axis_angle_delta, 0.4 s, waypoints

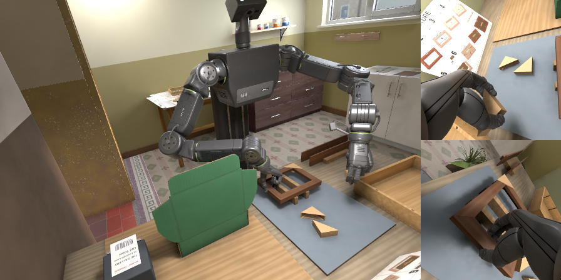R 373 -139 877, 16 -17 -97, 0 98 -18, 18, tips 13 24 104, 19 54 105, 6 55 105, -9 36 47, -18 35 43. L 552 47 961, -16 10 -98, -67 72 18, 31, tips 12 -15 104, 20 -59 105, 5 -58 105, -8 -35 51, -18 -34 46. Base. Camera 909 -593 1442, -83 36 -43, 46 88 -13

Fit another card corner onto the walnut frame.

right position: 0.0 0.0 0.0; rotation: 0.87 0.38 -0.33 0.1; gripper: 0.3; thumb: 0.3 2.5 -1.0; index: -0.2 -1.5 -0.6; middle: -0.1 -1.3 -0.5; ring: 0.0 0.0 0.0; little: 0.1 -0.1 0.1
left position: -1.2 0.5 0.9; rotation: -0.02 0.08 -1.00 20.3; gripper: 1.6; thumb: 0.0 -0.4 -0.1; index: -0.1 0.3 -0.1; middle: 0.0 0.1 0.0; ring: 0.0 0.0 0.0; little: 0.0 0.0 0.0
base: 0.0 0.0 0.0
